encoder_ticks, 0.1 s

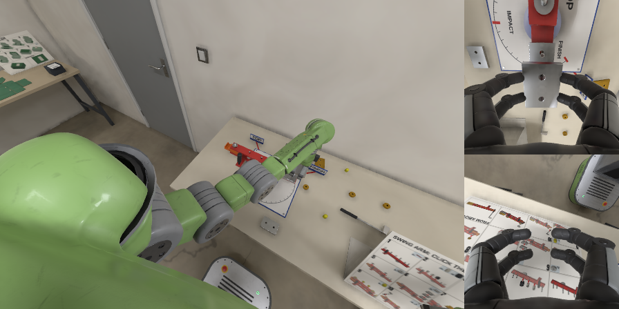R joints 52 -23 79 49 130 134 -31, 326 -513 194, 0 1 -100, -32 95 1, 28, tips 18 -22 130, 18 22 130, -18 22 130, -18 -22 130. L joints -21 39 23 38 42 -122 -118, 623 -9 194, 0 0 -100, 100 -1 0, 50, tips 18 33 136, 18 -33 134, -18 -33 134, -18 33 135. Torso joints 831. Base. Camera 99 36 870, 52 31 -79, 51 -86 0
2644,1788,2949,2610,3529,3577,1695,28,18,-22,130,18,22,130,-18,22,130,-18,-22,130,1811,2487,2305,2476,2527,661,706,50,18,33,136,18,-33,134,-18,-33,134,-18,33,135,831,0,0,2048

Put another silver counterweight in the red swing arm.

2644,1787,2949,2611,3530,3577,1695,28,18,-22,130,18,23,131,-18,22,131,-18,-22,131,1811,2484,2310,2477,2530,655,710,35,18,15,129,19,-7,125,-17,-7,125,-18,6,124,831,0,0,2048
